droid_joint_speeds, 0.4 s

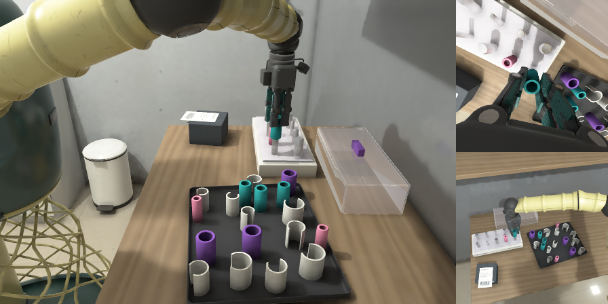R joints 117 27 63 95 113 75 -122, 770 -39 161, -1 1 -100, 3 -100 -1, 26. Torso joints 556. Base. Camera 488 -894 526, 15 87 -47, 99 -17 0

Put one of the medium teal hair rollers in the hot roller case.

[-0.02, 0.00, -0.01, 0.01, -0.02, -0.02, 0.01, 0.85, 0.000, 0.000, 0.000, 0.000]
